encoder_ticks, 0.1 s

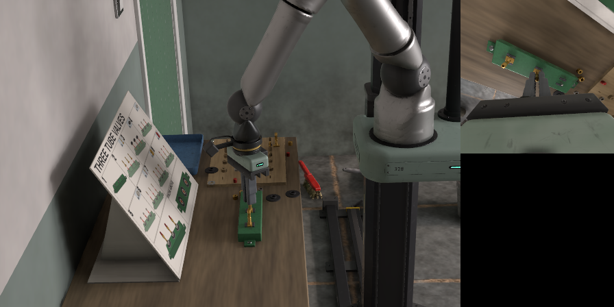R joints 44 32 -20 121 21 30 -21, 247 -376 57, 0 0 -100, -86 -52 0, 6. Torso joints 521. Base. Camera 1795 -294 893, -90 -7 -42, -5 100 -6
2551,2414,1821,3426,2290,2391,1807,6,521,0,0,2048

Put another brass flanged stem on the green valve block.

2552,2414,1821,3426,2290,2391,1807,18,521,0,0,2048
